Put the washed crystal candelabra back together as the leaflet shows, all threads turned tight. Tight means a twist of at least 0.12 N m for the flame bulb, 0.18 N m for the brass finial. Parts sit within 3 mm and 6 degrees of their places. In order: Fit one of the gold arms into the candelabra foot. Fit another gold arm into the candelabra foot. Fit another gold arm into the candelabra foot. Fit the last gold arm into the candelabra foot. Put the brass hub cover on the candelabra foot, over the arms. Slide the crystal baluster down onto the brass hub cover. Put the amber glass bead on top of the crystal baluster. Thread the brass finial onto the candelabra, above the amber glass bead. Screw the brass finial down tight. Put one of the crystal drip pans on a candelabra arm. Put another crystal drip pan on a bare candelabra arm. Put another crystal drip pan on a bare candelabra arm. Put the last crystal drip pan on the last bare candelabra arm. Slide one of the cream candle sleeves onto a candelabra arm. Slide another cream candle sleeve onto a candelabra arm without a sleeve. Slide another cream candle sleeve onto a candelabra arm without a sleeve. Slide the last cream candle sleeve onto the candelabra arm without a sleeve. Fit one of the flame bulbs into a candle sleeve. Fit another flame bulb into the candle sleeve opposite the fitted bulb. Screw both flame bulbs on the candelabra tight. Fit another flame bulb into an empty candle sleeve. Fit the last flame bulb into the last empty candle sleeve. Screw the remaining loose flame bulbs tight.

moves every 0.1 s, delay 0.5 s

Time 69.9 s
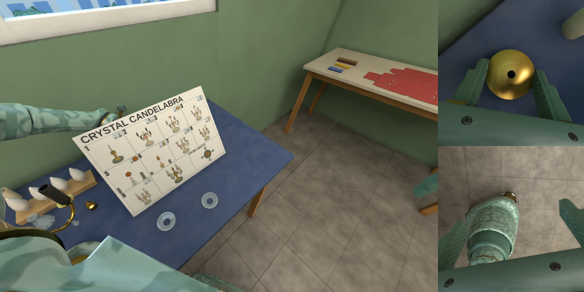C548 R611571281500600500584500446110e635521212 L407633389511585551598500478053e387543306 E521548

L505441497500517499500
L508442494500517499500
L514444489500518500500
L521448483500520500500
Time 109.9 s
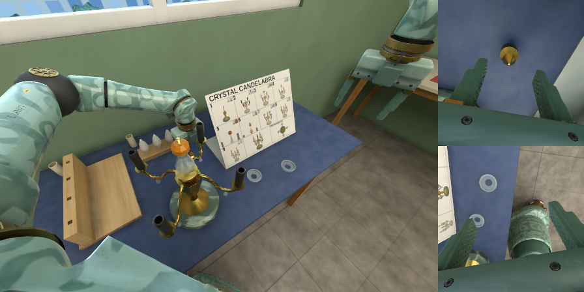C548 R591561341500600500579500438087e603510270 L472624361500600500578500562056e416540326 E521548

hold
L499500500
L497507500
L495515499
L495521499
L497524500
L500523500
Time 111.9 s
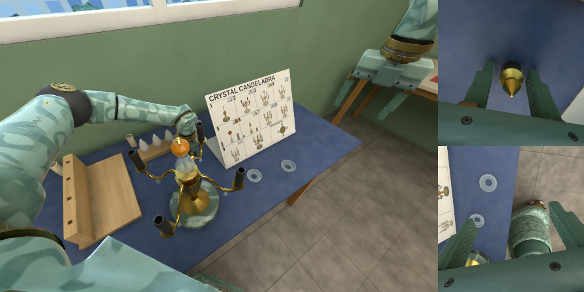C548 R591561341500600500579500438087e603510270 L471638361500600500578500562025e419547326 E521548

L500498500
L499489500
L499476499500499500500
L500461499500494500500
L500450499500489500500
L500444499499487500500e490470497
L499443499499486500500
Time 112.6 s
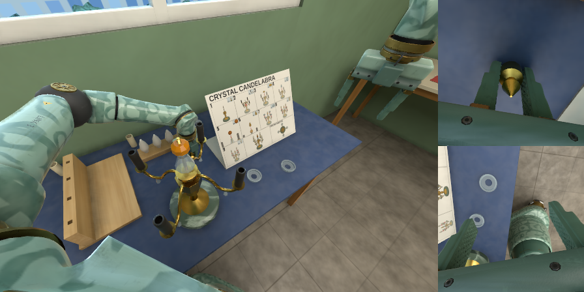C548 R591561341500600500579500438087e603510270 L471638361500600500578500562025e419547326 E521548

L500442499499486501500
L500442498499486501500
L501442495500486500500
L502443491500485500500
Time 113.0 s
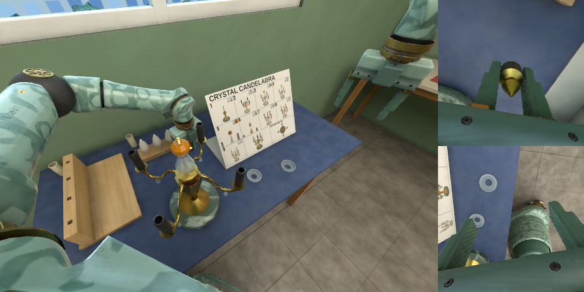C548 R591561341500600500579500438087e603511270 L471621361500600501571499570025e415540325 E521548

L503444484499484500500
L505446478499484501500
L507452470499484501500
L509456464499483500500
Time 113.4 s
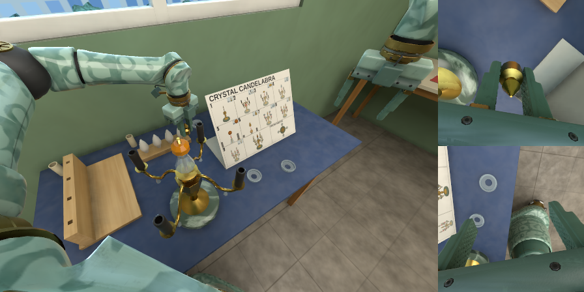C548 R591561341500600500579500438087e603511270 L471597361500600500556500583025e411528324 E521548

L510462457499483500500e499481493
L511468453499484501500e501482494
L513472450499485501500e503485496
L513475448499486500500e505486497
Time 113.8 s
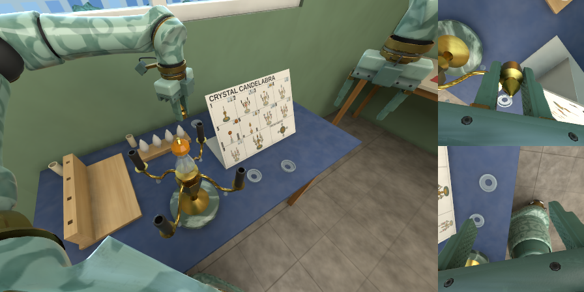C548 R591561341500600500579500438087e603511270 L472574354500600501536499593025e409519321 E521548

L513476448499486500500e508487499
L512479450499486500500e511487500
L509492463499488500500e509494502
L505505478499491500500e506502504
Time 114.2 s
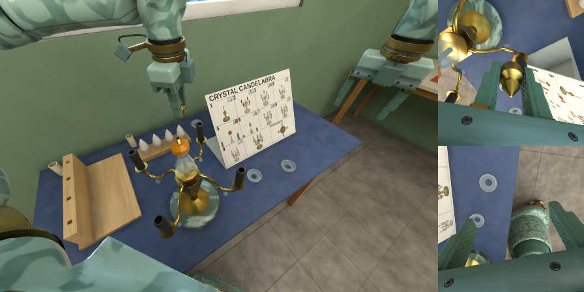C548 R591560341500600500579500438087e603510270 L477559336500600501513499599025e408511318 E521548

L502508490499494500500
L501504495
hold
L501500498
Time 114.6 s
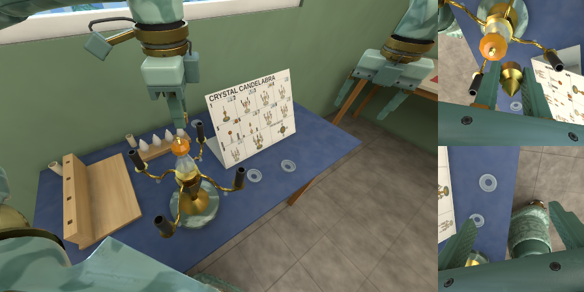C548 R591560341500600500579500438087e603510270 L483550316500600501493499600025e411505317 E521548

hold
hold
hold
L494501498
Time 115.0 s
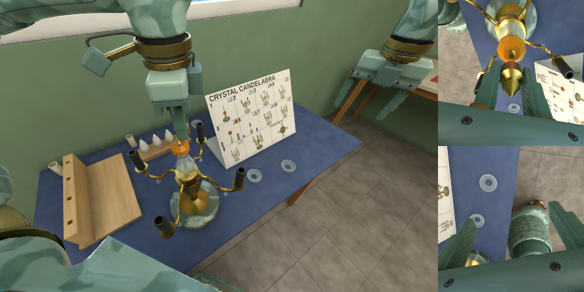C548 R591561341500600500579500438087e603511270 L484553312500600500486500599025e413506318 E521548

L490503497
L491504498
L494504499
hold
hold
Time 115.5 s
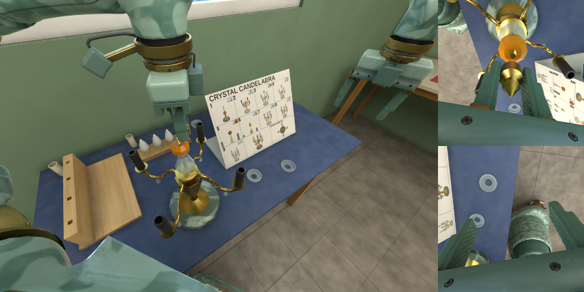C548 R591561341500600500579500438087e603511270 L484553312500600500486500599025e413506318 E521548

hold
L500501499
L500504499
L500505499
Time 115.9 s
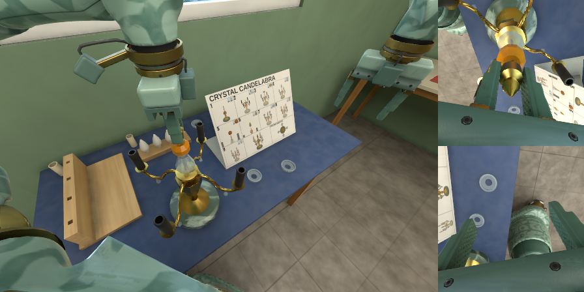C548 R591561341500600500579500438087e603511270 L481555311500600500486500599025e410508317 E521548

L500505499
L500505499
L500504499
L500502499
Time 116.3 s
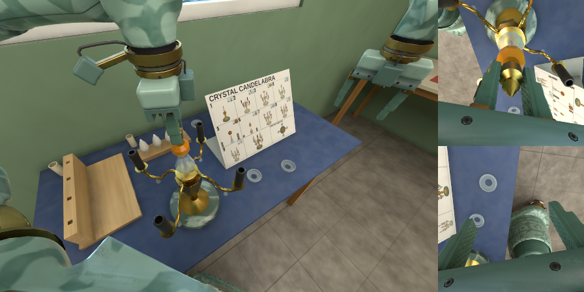C548 R591561341500600500579500438087e603511270 L480555311500600500486500599025e409508317 E521548

hold
hold
L500501499500523500500
L500501499500546500500
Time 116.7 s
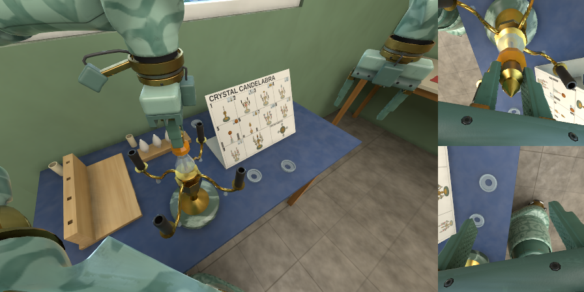C548 R591561341500600500579500438087e603511270 L480558311500600500486500599025e409509318 E521548

L500501499500557500500
L500501499500558500500
L500501499500559500500e499495497
L500500499500558500500
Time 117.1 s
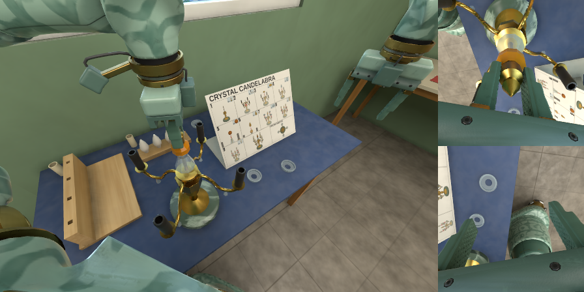C548 R591561341500600500579500438087e603511270 L480558311500600500489500599025e409509318 E521548

L500500500500558500500
L500500500500558500500
L501500500500558500500
L501500500500557500500e501495498
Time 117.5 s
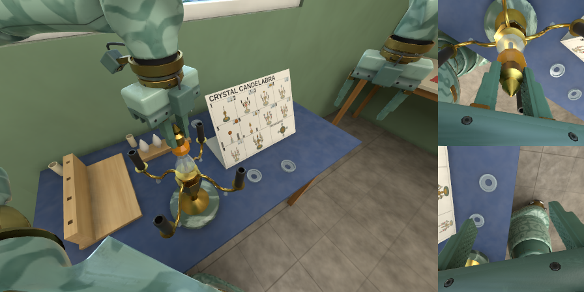C548 R591561341500600500579500438087e603511270 L480558311500600501564499577025e409509317 E521548

L501500500500557500500
L501500500500558500500
L501500499500557500500
L501500499500558500500
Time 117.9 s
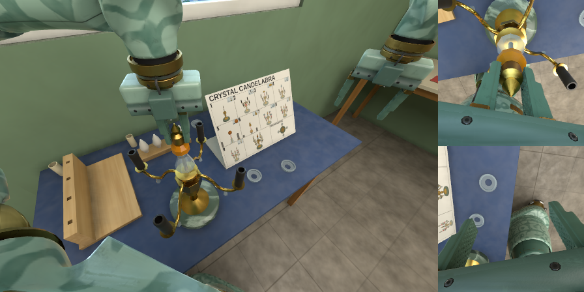C548 R591560341500600500579500438087e603510270 L480558311500600500600500503025e409507317 E521548

L501500499500557500500
L501500499500557500500e500496498
L501500499500558500500
L501500499500558500500
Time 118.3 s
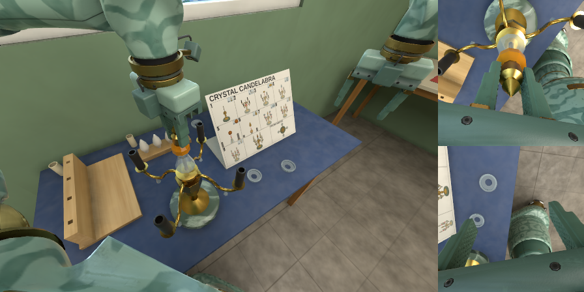C548 R591561341500600500579500438087e603511270 L480558311500600500570500428025e409506316 E521548

L501500499500558500500
L501500499500558500500
L501500498500558500500e501497499
L501500498500557500500
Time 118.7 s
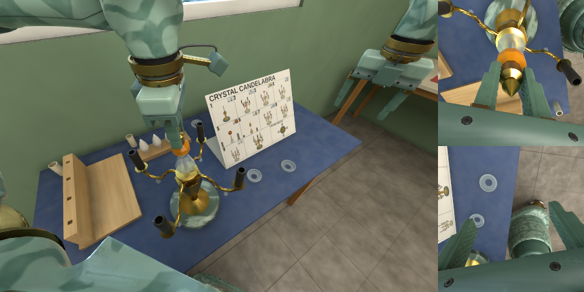C548 R591561341500600500579500438087e603510269 L480558311500600500495500400025e409505315 E521548

L501500498500557500500
L501500498500558500500e499496498
L501500498500558500500
L500500498500554500500
